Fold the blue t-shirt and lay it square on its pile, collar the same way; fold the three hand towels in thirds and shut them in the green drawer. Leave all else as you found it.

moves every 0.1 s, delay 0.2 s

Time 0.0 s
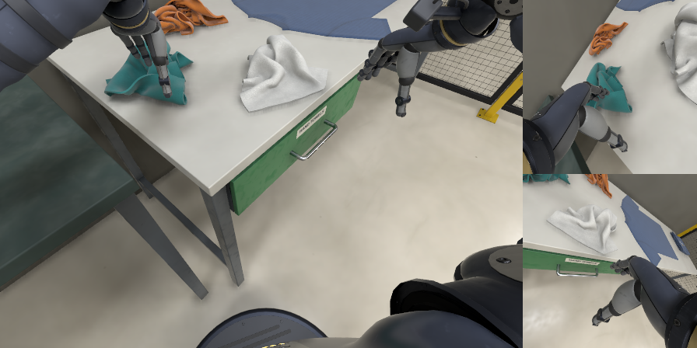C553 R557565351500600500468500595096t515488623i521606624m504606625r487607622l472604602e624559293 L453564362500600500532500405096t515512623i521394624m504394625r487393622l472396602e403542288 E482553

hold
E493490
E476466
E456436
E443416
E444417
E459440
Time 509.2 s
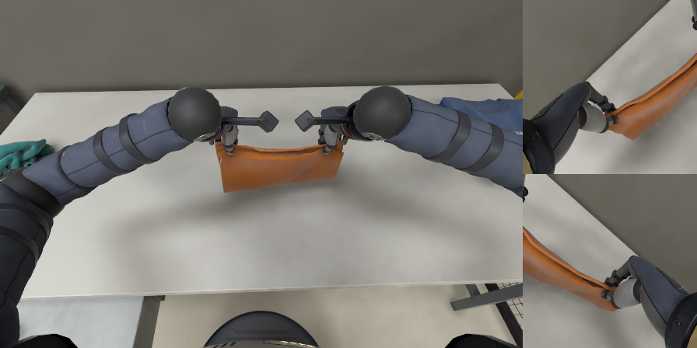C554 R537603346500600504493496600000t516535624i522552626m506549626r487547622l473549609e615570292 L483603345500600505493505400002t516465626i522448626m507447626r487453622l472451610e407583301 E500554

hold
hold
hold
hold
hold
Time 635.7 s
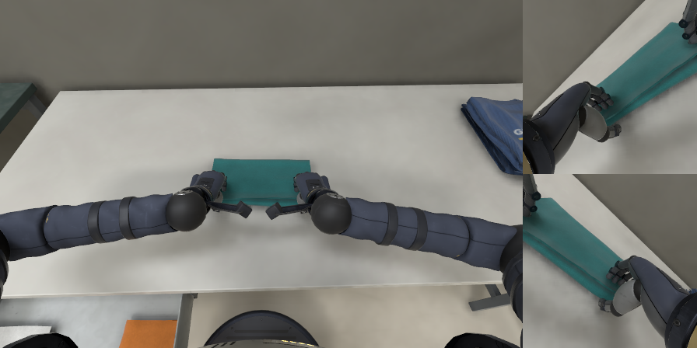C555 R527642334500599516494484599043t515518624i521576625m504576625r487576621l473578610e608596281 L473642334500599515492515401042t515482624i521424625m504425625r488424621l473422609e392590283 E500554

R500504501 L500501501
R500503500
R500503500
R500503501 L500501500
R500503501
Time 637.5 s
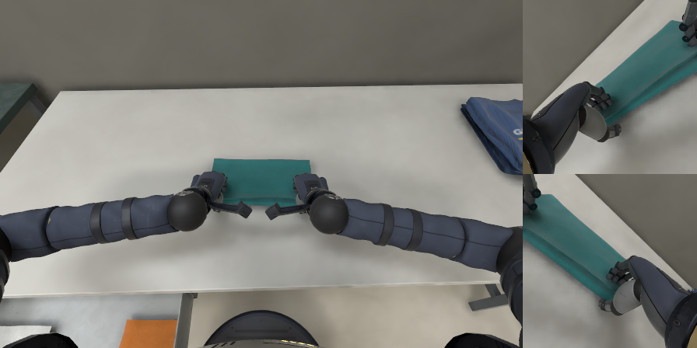C554 R527644335500599516494484599042t514518625i521575626m504575626r487575621l473577610e607597281 L473643335500599515492515401040t515481624i521425625m504426625r488425621l472423609e392591284 E500554

R501503503t500505500i500493500m500495500r500496500l500496500 L501500504t500496500i500505500m500505500r500504500l500505500
R501502503t500505500i500494500r500496500 L501500504t500496500i500505500m500505500r500504500l500505500
R501502503t500504500i500494500m500496501r500496500l500496500 L500500504t500496500i500505500m500505500r500504500l500505500
R501503503t500505499i500492499m500495500r500496500l500495500 L500500504t500496500i500505500m500505500r500504500l500505500
R501504503t500505499m500495500r500496500 L500500504t500496500i500505500m500505500r500504500l500505500
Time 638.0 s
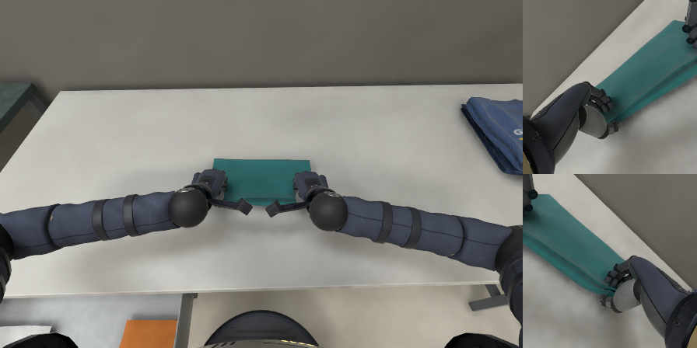C554 R527644337500599516494484598024t515526625i521565626m504566625r487567621l473572610e607597281 L473643337500599515492515401024t515473624i521434625m504434625r488432621l472432609e393590284 E500554

R501504503t500505500i500493499m500495500r500496500l500495500 L500501504t500496500i500505500m500505500r500504500l500505500
R501503503i500493499m500496500r500496501l500495500 L500502504t500495500i500505500m500505500r500504500l500505500
R501504503t500504500m500496500r500496501l500494500 L500501504t499495500i500505500m500506500r500504500l500505500
R501504503t500506499i499494499m500495500r500496500l500494500 L500501503t499495500i500506500m500506500r500504500l500505500
Rt499502499i499494499r500495500l500494500 L500502502t499494500i500506500m500506500r500504500l500505500
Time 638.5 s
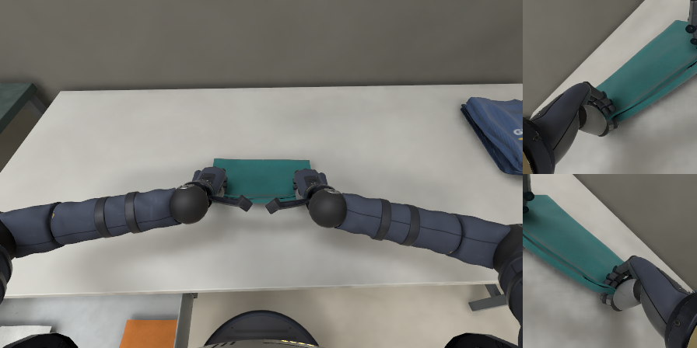C554 R527644339500599517494483598014t515530625i522558626m504559625r487560621l473565610e606596282 L473643339500599515492515401011t516468625i521441626m504442626r488438621l472439609e393590285 E500554

Rm500495500r500495500l500494500 Lt500493499i500507499m500506499r500504500l500505500
Ri500498500m500495500r500495500l500494500 Lt500492499i500508498m500507499r500504500l500505500
Rm500494500r500494500l500494500 Lt500494499i500504499m500502499r500507500l501505500
Rt500505499i500497499m500499499r500494500l500494499 Lt500489497i499507498m501503498r500509500
Rt500510498i500495498m500498498r500495499 Lt501483495i499509497m501505497
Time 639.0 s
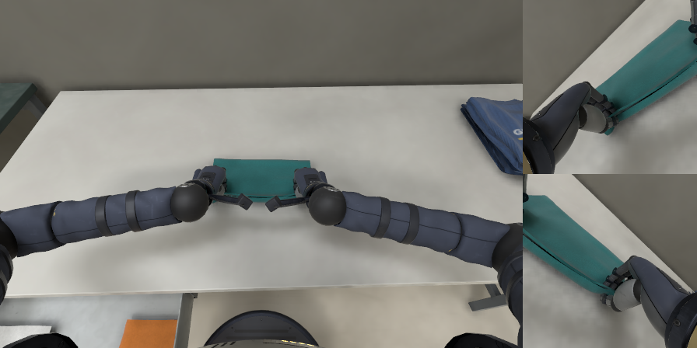C554 R527644340500599517494483598012t515528625i521554626m504555626r487554622l472555610e606596283 L473643340501599515492515401003t515466626i521446626m504449626r488444621l472447609e393590285 E500554

Rt501514497i499492498m500497498 Ll500501500
Rt500514497
Ri499492497
Rt500514497i500492497m501495499
R502504500
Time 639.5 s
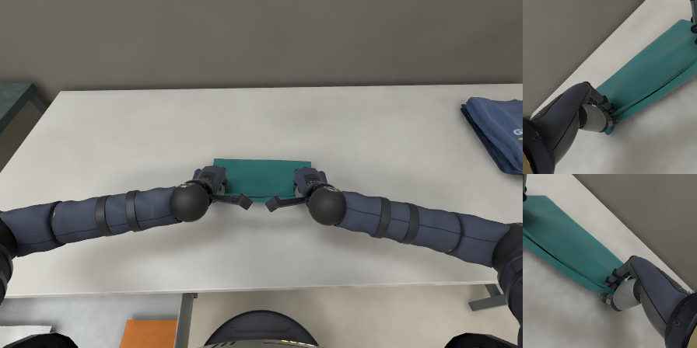C554 R527644340500599517494483598009t516530625i521553626m504554625r487549622l472549609e606596283 L473643340501599515492515402001t515464626i521447626m504449626r488453622l472451609e393590285 E500554

hold
Rt500513496i499491497m500495498
L500502500500500501500t501487496i499507498m500503499r499498501l499498500
L500500499t500499498i500495500m500492500r498488502l498491501
L500498498t500513499i500483500m500482500r499479501l498479501
L500497498501500500500t500520499i500481499m500477500r499470501l501472500
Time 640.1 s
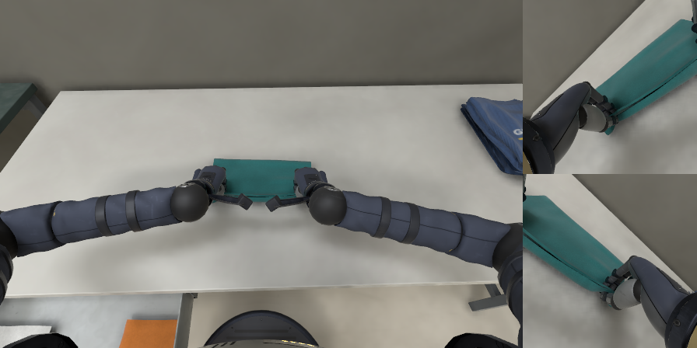C554 R527644340500599517494483598007t516531625i521553626m504553626r487548621l472549609e606596283 L473643340500599516492516402001t515464626i521447626m504449626r488452622l472451609e393590285 E500554

L500496497t500520500i500479499m500484499r501480499l502479499
L500497495501501500500t500511500i500488499m500489499
L500499495502501500500t500503500l501496499
L500500494502500500500m500497500
L500500493502500500500
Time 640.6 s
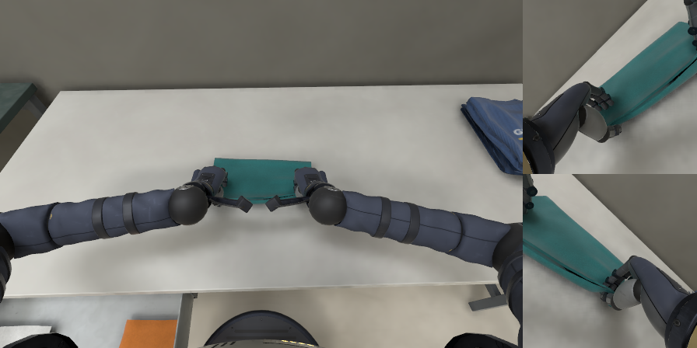C554 R527644340500599517494483598007t516531625i521552626m504553626r487548621l472549609e606596282 L473642338500599517492517402045t515484625i521423626m504425625r487423622l472421610e392590284 E500554

L501501495502500500500
L501502498
L501505500
L500506500
L500505500
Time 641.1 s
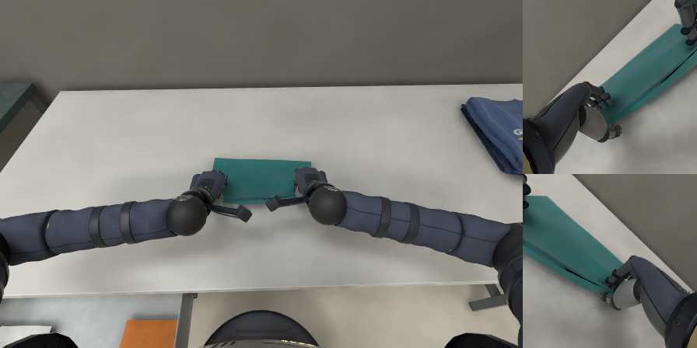C554 R527644340500599517494483598007t516531625i521552626m504553626r487548621l472549609e606596282 L473642335500598521492520402047t515484625i521422625m504422625r487422622l473420609e392592282 E500554

L500504501
hold
hold
L500500500
hold
